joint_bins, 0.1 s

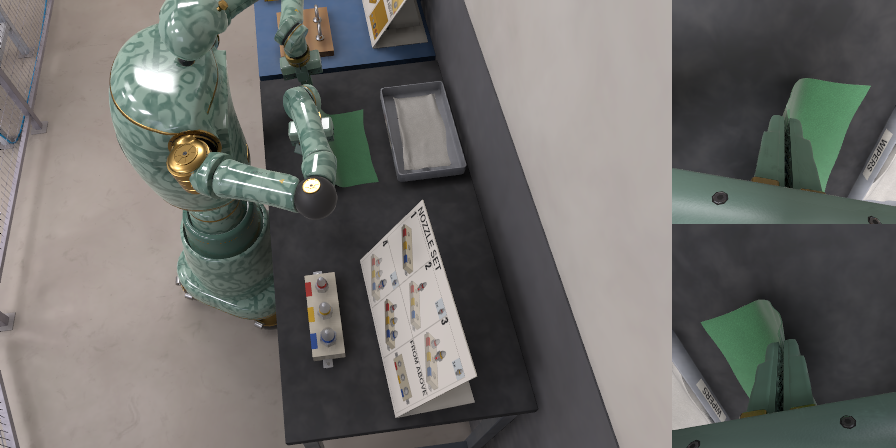R joints 108 35 -94 132 122 -105 46, 361 -107 151, 13 0 -99, -99 10 -13, 3. L joints 99 41 -86 136 124 -114 43, 356 134 148, 14 0 -99, 99 0 14, 2. Torso joints 314. Base. Camera 352 -1054 1402, 2 50 -87, 99 -12 -4

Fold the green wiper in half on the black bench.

122 128 128 133 123 126 134 0 124 128 125 133 123 129 133 3 129 128 128 128
